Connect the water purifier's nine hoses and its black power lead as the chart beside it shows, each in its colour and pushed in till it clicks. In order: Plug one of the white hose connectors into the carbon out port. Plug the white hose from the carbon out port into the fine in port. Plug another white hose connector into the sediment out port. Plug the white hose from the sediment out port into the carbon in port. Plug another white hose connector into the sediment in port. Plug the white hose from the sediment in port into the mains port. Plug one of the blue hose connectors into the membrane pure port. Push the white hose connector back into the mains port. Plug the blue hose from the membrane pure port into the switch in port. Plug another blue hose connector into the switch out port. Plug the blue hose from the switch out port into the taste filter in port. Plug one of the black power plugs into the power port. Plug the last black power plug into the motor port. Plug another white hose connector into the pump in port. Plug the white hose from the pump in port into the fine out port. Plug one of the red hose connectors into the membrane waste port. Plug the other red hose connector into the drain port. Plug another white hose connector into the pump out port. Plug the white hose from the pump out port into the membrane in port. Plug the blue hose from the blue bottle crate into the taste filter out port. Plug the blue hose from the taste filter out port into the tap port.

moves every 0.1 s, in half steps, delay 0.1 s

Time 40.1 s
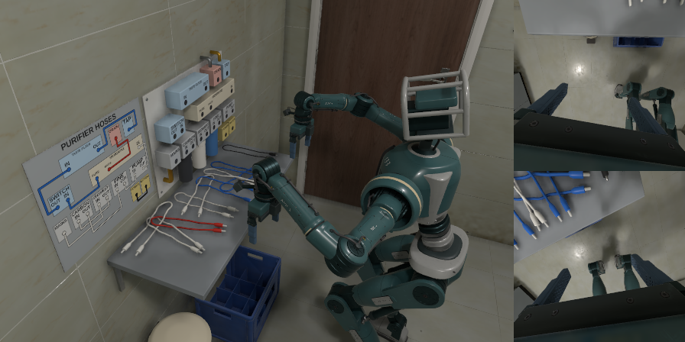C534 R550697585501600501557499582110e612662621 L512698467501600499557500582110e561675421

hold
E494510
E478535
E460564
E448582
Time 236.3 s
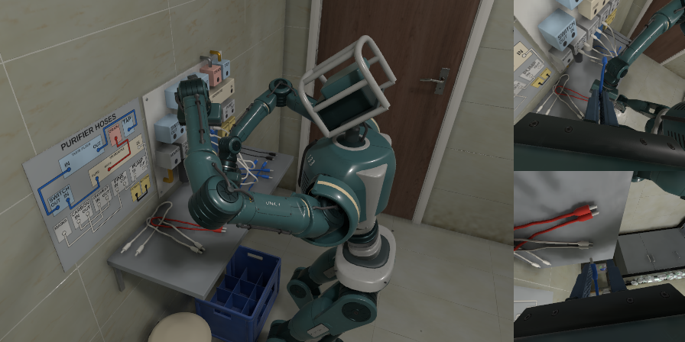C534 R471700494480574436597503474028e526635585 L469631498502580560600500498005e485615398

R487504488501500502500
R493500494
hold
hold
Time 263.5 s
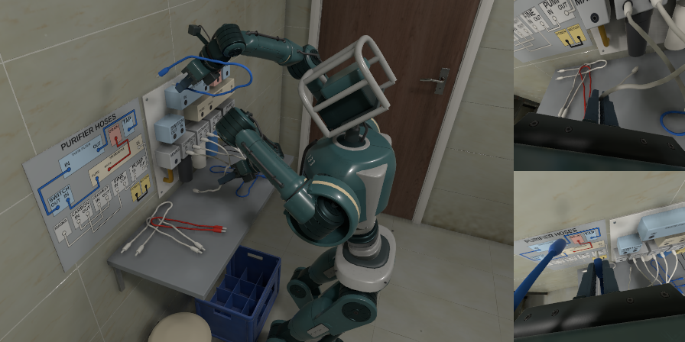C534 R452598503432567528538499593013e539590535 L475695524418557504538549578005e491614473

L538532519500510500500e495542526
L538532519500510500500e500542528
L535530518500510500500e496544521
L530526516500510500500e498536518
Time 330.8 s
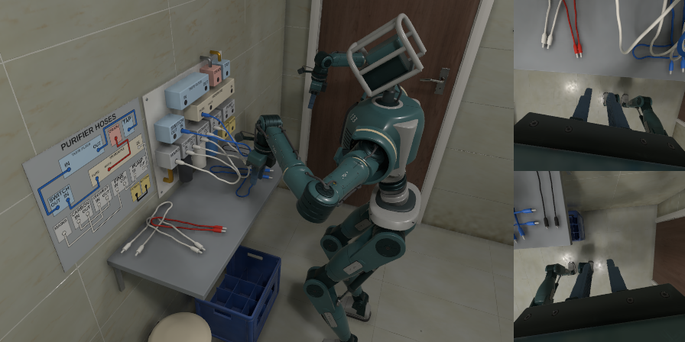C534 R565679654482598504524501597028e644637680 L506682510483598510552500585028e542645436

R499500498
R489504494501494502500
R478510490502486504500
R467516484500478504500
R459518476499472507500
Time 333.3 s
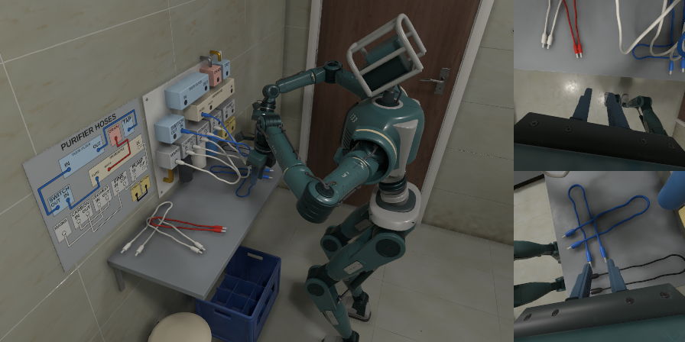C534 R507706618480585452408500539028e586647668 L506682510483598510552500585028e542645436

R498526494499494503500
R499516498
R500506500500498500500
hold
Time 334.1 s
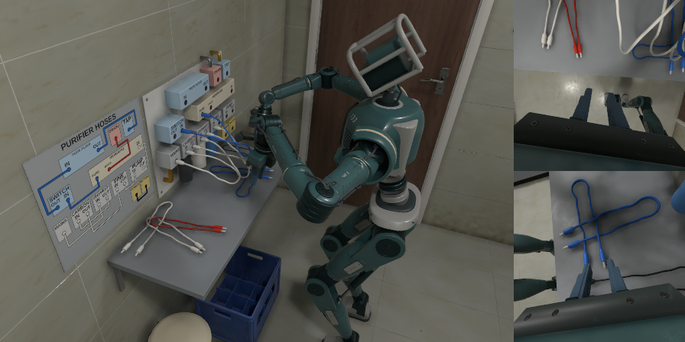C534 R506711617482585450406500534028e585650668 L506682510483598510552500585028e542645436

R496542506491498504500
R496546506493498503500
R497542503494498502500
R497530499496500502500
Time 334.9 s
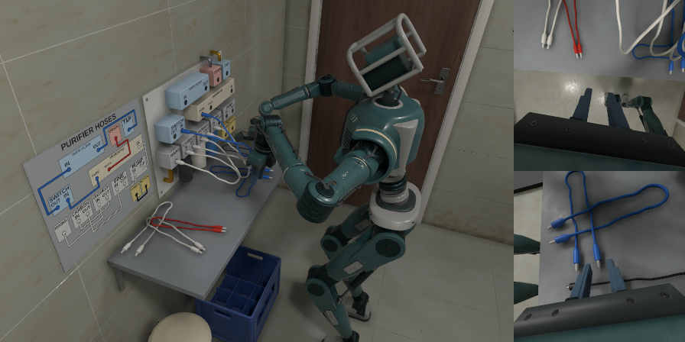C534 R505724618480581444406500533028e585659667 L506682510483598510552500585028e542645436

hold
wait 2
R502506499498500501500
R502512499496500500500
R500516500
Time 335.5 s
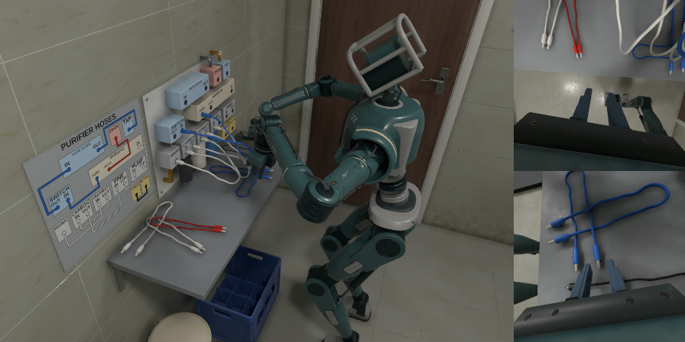C534 R505724618480581444406500533028e585660667 L506682510483598510552500585028e542645436

R499514498
hold
hold
R500500500
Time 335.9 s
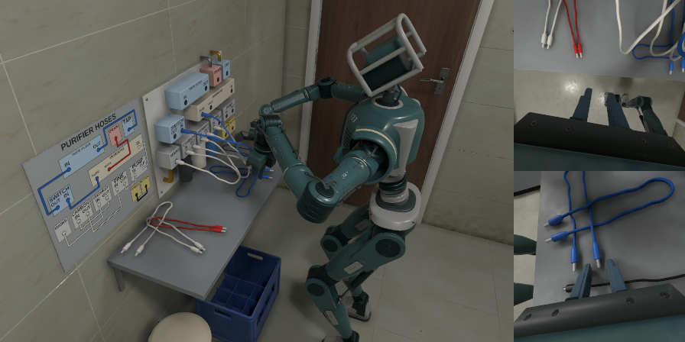C534 R505727618481580443406500533028e585662667 L506682510483598510552500585028e542645436

R500500500500500500472
hold
hold
hold
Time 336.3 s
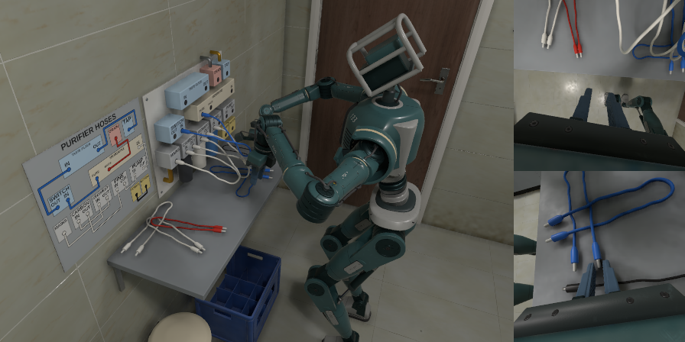C534 R505727618480580443406500533010e585662667 L506682510483598510552500585028e542645436

hold
hold
hold
hold
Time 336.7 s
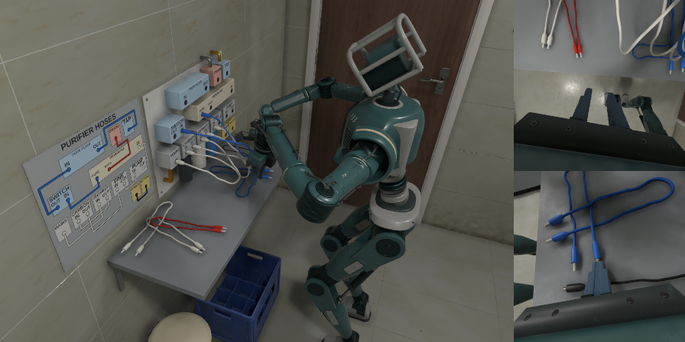C534 R505727618480580443406500533000e585662667 L506682510483598510552500585028e542645436

hold
hold
R502498499
R507490497
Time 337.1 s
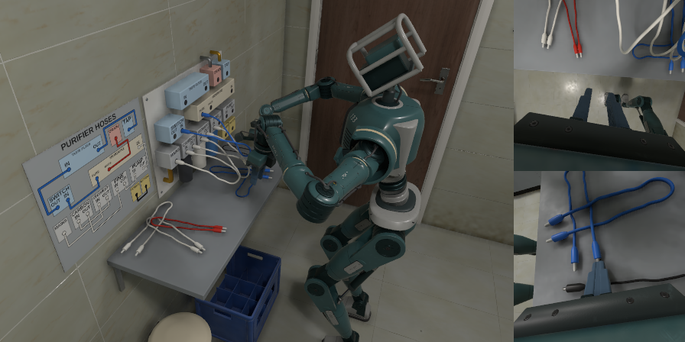C534 R505727618481580443406500533000e585662667 L506682510483598510552500585028e542645436

R513480494
R517474493e516478513
R515480496e511480511
R507490497
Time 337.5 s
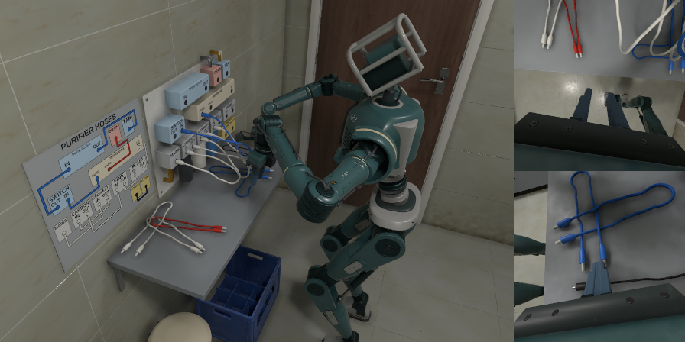C534 R508723617480580443406500533000e587659669 L506682510483598510552500585028e542644436

hold
hold
hold
R500502500500500500526
hold
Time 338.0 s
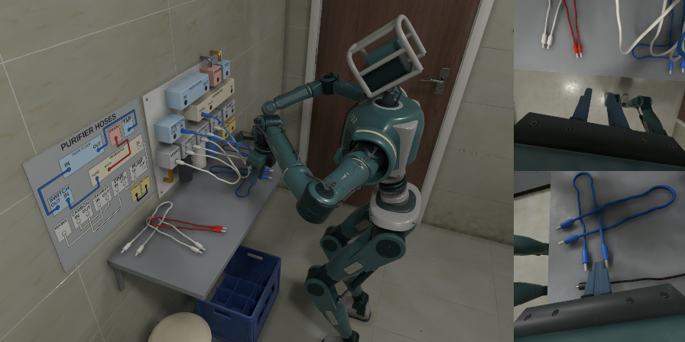C534 R508722616480580443406500533000e588658669 L506682510483598510552500585028e542645437

hold
hold
hold
hold
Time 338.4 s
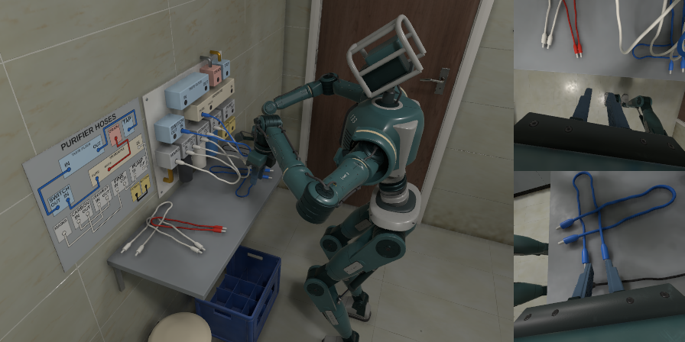C534 R508722616480580443406500533026e588658669 L506682510483598510552500585028e542645437

R498500501502500499500
R494500502504500500500
R493502503506500499500
R492504501507502497500
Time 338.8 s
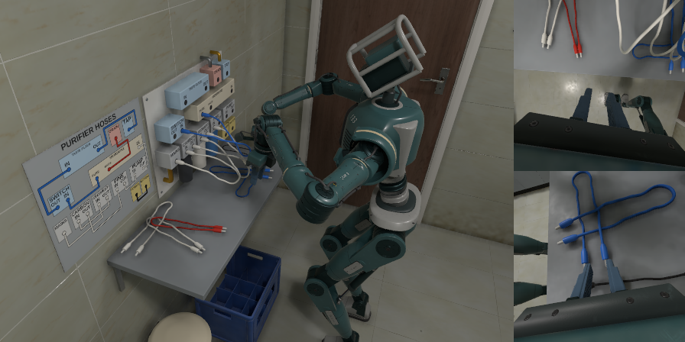C534 R507722617480581444406500533026e587658669 L506682510483598510552500585028e542645437

R492504501509502496500
R492502501510502498500
R492504501508500499500
R492506501507500497500
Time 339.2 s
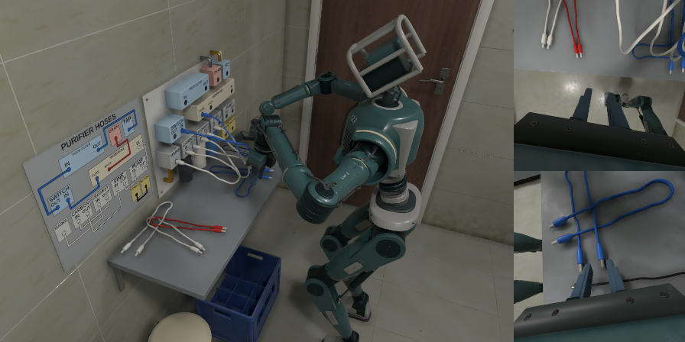C534 R506723617481584449406500534026e584656667 L506682510483598510552500585028e542645437

R494508502506502498500
R496512502504502498500
R500516500
R500516500
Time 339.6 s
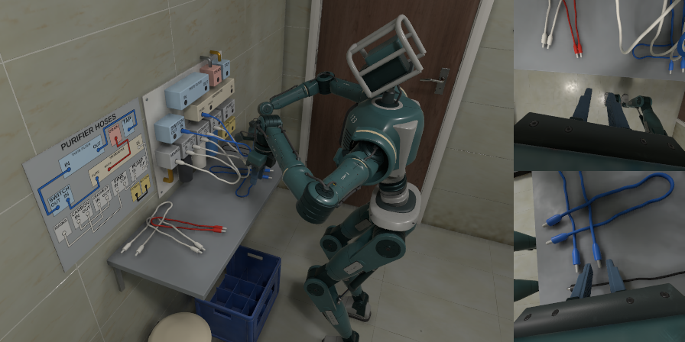C534 R505725617483587453406500535026e582656665 L506682510483598510552500585028e542645437

R500510500
R500504500
hold
R500500500500500500474
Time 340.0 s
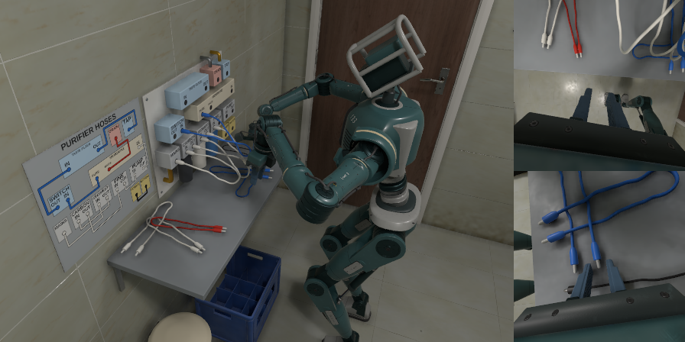C534 R505727617483587453406500535026e582657665 L506682510483598510552500585028e542645437

hold
hold
hold
hold
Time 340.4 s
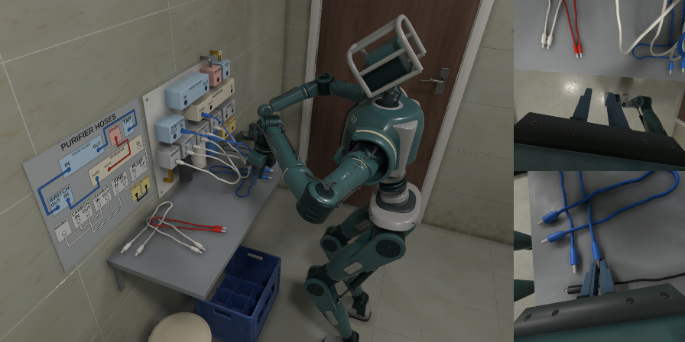C534 R505727617483587453406500535000e582657665 L506682510483598510552500585028e542645437

hold
hold
hold
hold
hold
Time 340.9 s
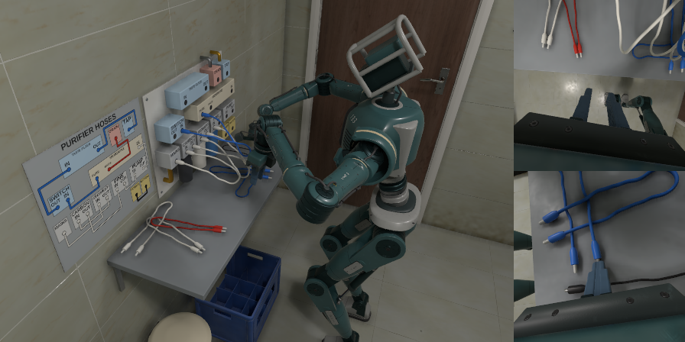C534 R505727617483586453406500535000e582657665 L506682510483598510552500585028e542645437

hold
hold
hold
R506494498
R511486495
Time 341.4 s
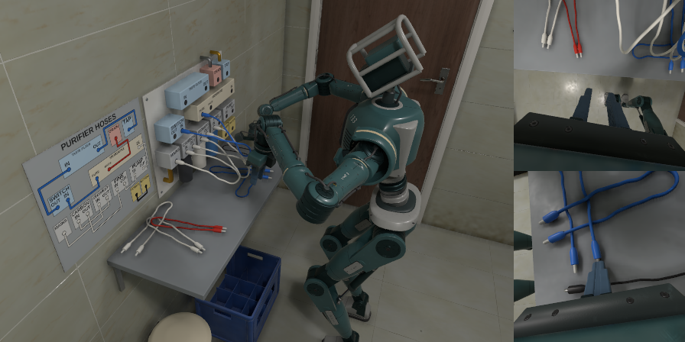C534 R505727617483586453406500535000e582657666 L506682510483598510552500585028e542645437

R515476494
R515474494
R511484495
Re501488502
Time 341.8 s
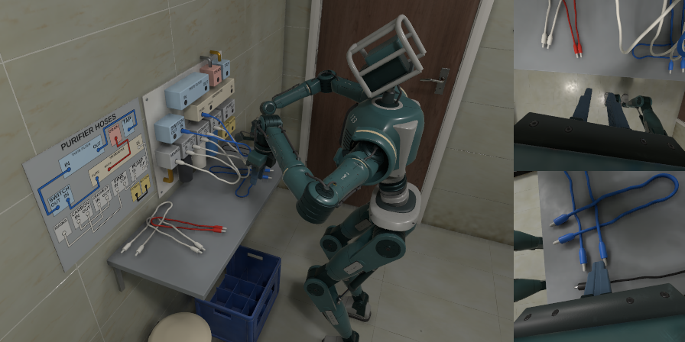C534 R508722616482586453406500535000e584654667 L506682510483598510552500585028e542645437

R500500500
hold
R500500500500500500526
hold
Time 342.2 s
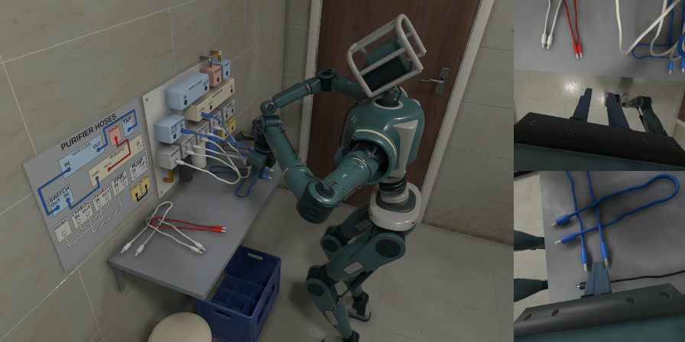C534 R508722616483586453406500535000e584653667 L506682510483598510552500585028e542645436

hold
hold
hold
hold
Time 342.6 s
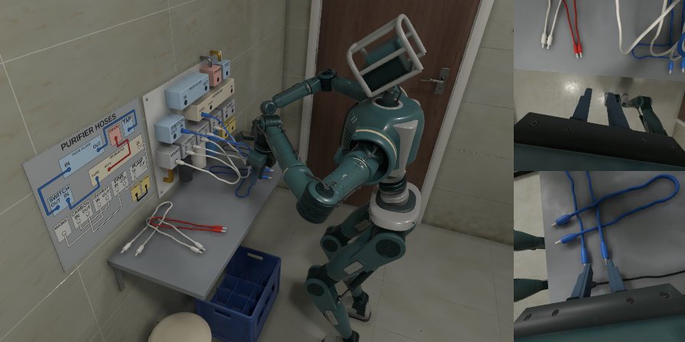C534 R508722616483586453406500535026e584653667 L506682510483598510552500585028e542645436

R498500501
R491504499
R485508500
R483510501
R486510502
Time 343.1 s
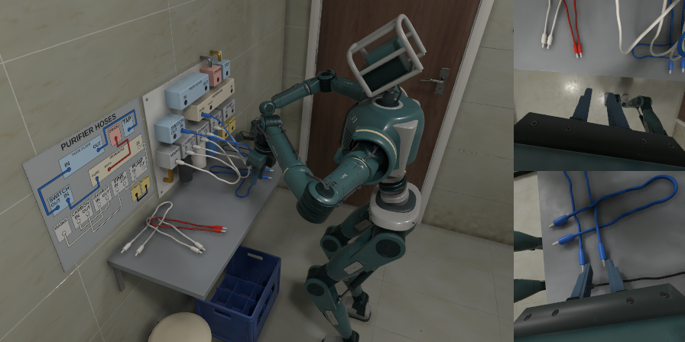C534 R506723616482586453406500535026e583654666 L506682510483598510552500585028e542645436

R491512499
R496512500
R498512501
R500510500
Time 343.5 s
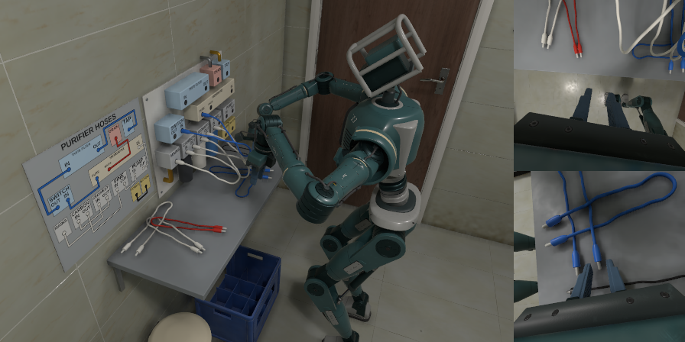C534 R504726616483586453406500535026e581656665 L506682510483598510552500585028e542645436

R500510500
R500510500
hold
hold
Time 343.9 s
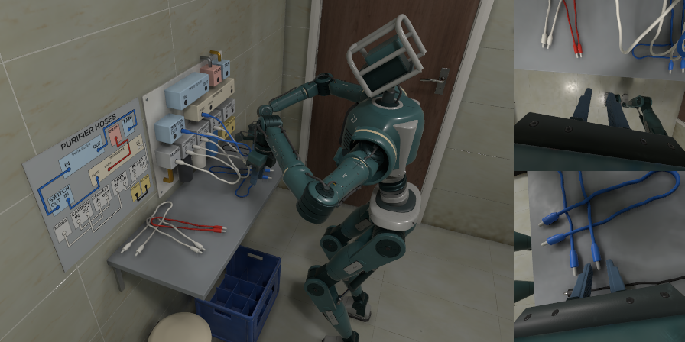C534 R504728616483586453406500535026e581657665 L506682510483598510552500585028e542645436

hold
R500502500502500499474
hold
hold
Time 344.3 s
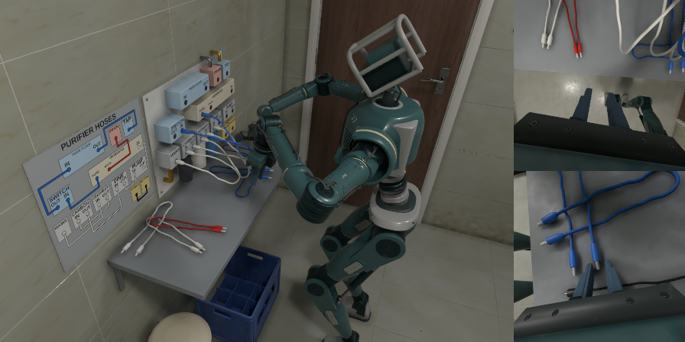C534 R504728616482587454406500535012e581657664 L506682510483598510552500585028e542645436

hold
R502502499
hold
hold
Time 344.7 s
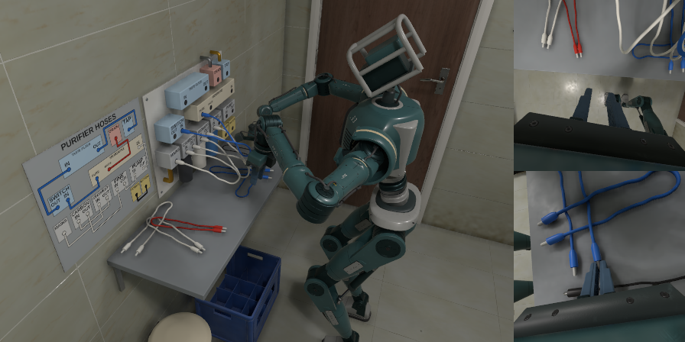C534 R504728616483587454406500535005e581657664 L506682510483598510552500585028e542645436

hold
R513494494500502500500 L504494509501506502500
R529484486 L508486518502514504500
R543476479500504500500 L512478528504520505500
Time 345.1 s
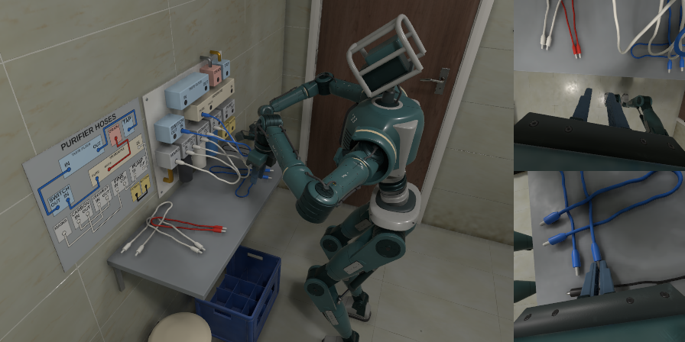C534 R507726614482587454407500536005e583655666 L506680512483598511556500583028e542644437

R553476477 L512472534504526505500
R563478473500504500500e534468523 L515468541505530507500
R569482468500504500500e535466522 L518466547508534508500
R572486465500504500500e531470517 L520468548508536508500
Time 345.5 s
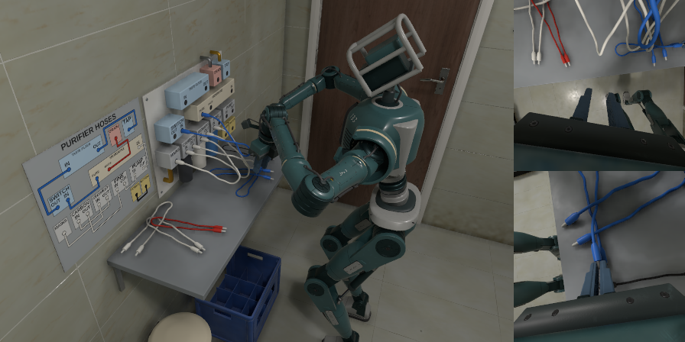C534 R520722609480587455408499539005e590649671 L510674520481596519572500569028e539641440

R569488464499506498500e530474515 L520472548507536506500
R566486461499506498500 L519474549509534505500
R561482454500506500500 L519478549509534505500
R547474447500510500500 L520484548511536504500
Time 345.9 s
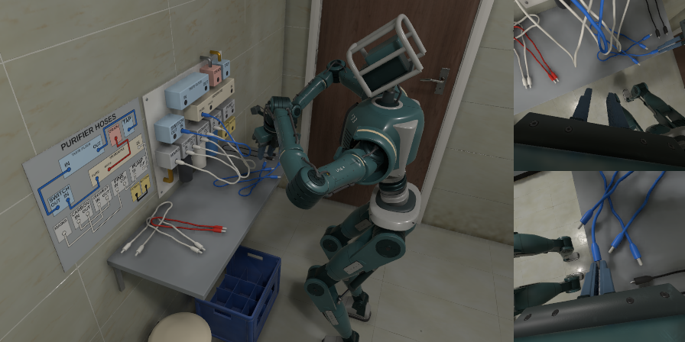C534 R534718600479587455410500543005e595643674 L514668530484594529588500548028e535638443

R532468443500512500500 L520488548511536504500
R518464445500512500500 L520494548511534504500e487488516
R507462449500512500500 L522498547510534502500
R501470461500510500500 L523504549510536502500
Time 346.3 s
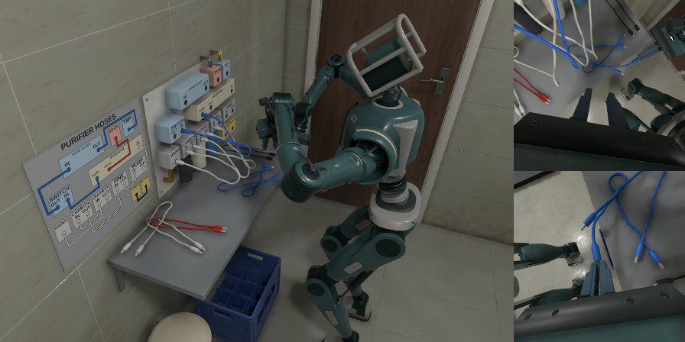C534 R539712589475587457413500549005e593638671 L518667539489592538596500526028e533637446

R499480472498508501500 L522512547510536502500
R497488484 L522520547511536500500
R499492492 L522528547511534500500
R500496496500500500500 L522536547511534500500
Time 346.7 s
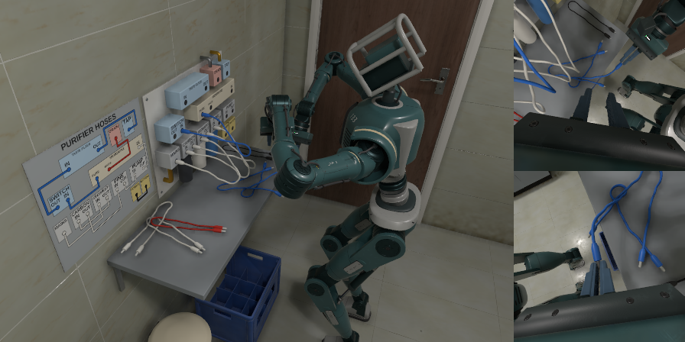C534 R539708584473586457415500553005e589634668 L523670550500589547600500500028e529637450

L524544546511536500500
L524548546510536498500
L523550544510534498500e476518534
L523550544510534498500e475516539
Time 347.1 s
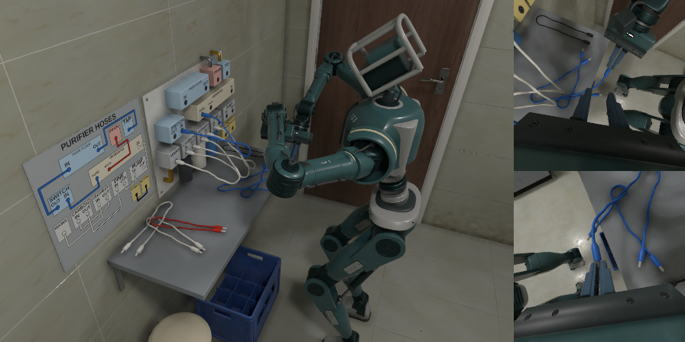C534 R539708583473587457416500553005e589634668 L528681561516584551596500470028e522642458

L524550546509534496500
L527548554507530497500
L529544557506524498500
L523532549504514498500
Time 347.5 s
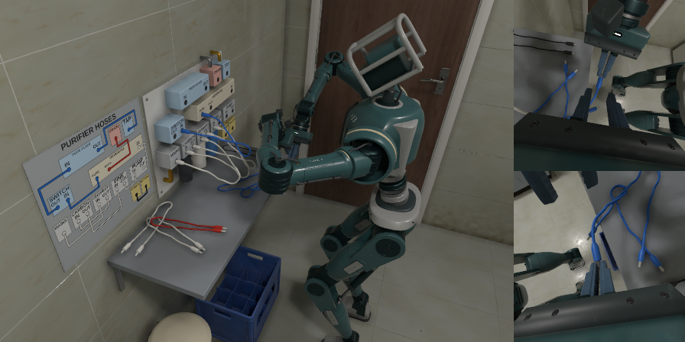C534 R539708584473587458416500553005e589634668 L534691572530581551586500450028e516647469

L516522537502508499500
L509512522
L505506511
L502502504502500499500
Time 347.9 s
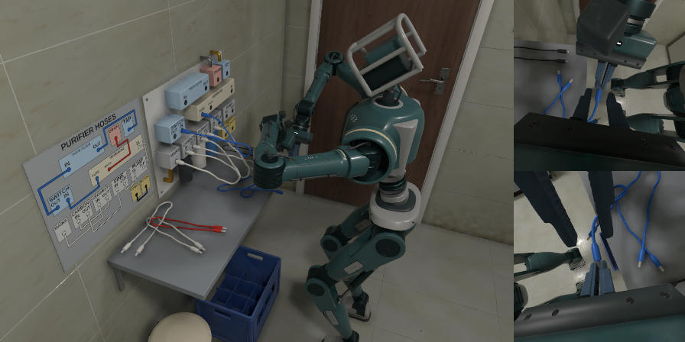C534 R539708584473586457415500553005e589634668 L537694578532580550585500447028e513648475

hold
hold
hold
L508522503495500504500
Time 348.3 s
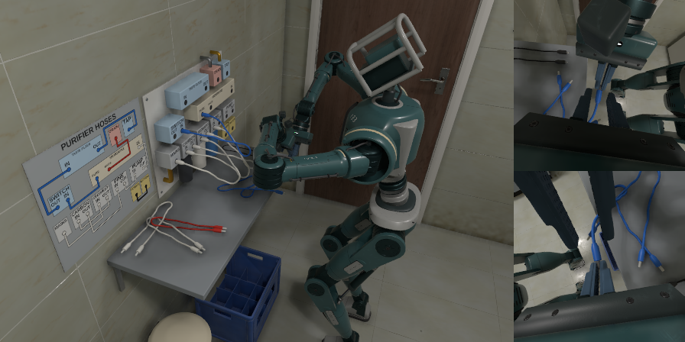C534 R539708584473586457415500553005e589634668 L537694578532580551584500446028e513649475

L513544505492500506500e493500525
L511550506492502506500e492504523
L505542502495502504500e496508515
L503530501496500502500e497506508
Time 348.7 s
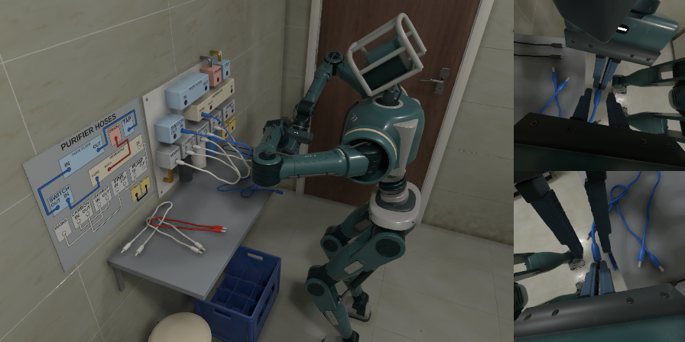C534 R539708584473586457415500553005e589634668 L539703579530583546584500446028e512650479

L502516499
L500506500
hold
hold
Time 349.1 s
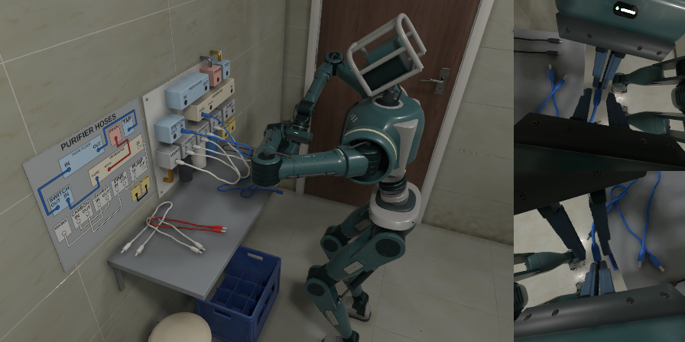C534 R539708583473586457415500553005e589634668 L539706579530584546584500446028e512650480

hold
L501510502497500503500
L500522504495502504500
L500524504
L500520500
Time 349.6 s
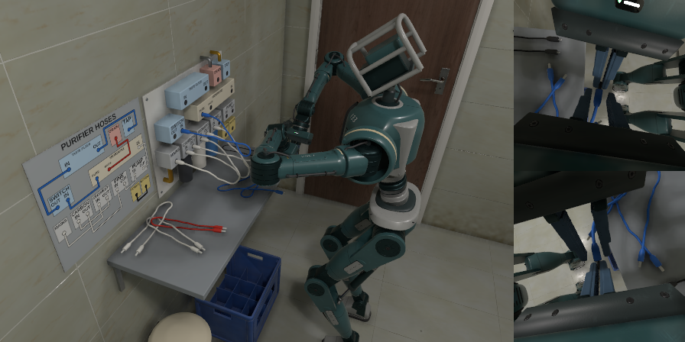C534 R539708584473586457416500553005e589634668 L539708579528585544584500445028e511650481

hold
hold
L500500500
L500500500500500500472
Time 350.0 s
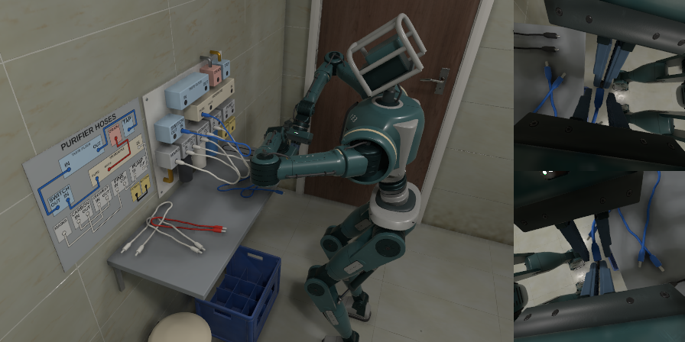C534 R539708584473586457415500553005e589634668 L539710579528585544583500445028e511652482

hold
hold
hold
hold
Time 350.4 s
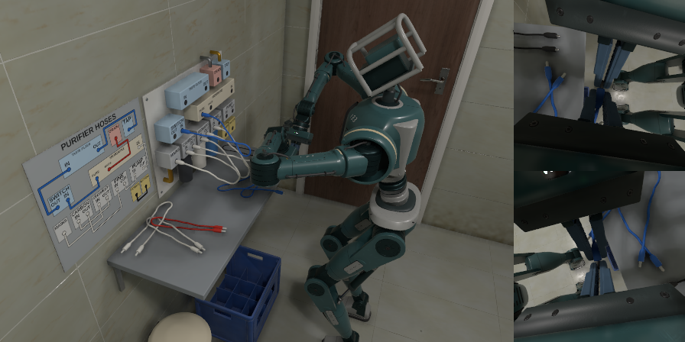C534 R540708583473586457416500553005e589634668 L539710579528585544584500445013e511652482

hold
hold
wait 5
R498500501500500500523
hold
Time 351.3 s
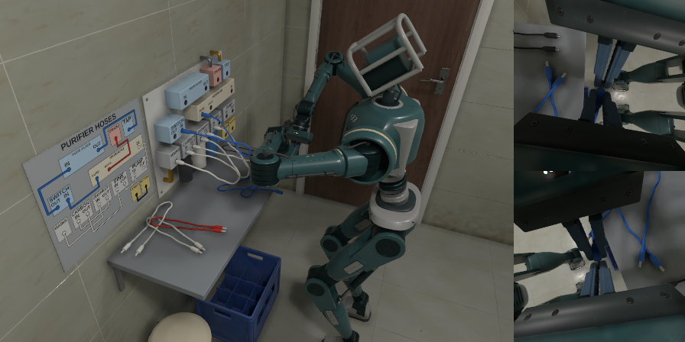C534 R539708584473586457416500553007e589634668 L539710579528585544584500445013e511652482

hold
hold
hold
hold
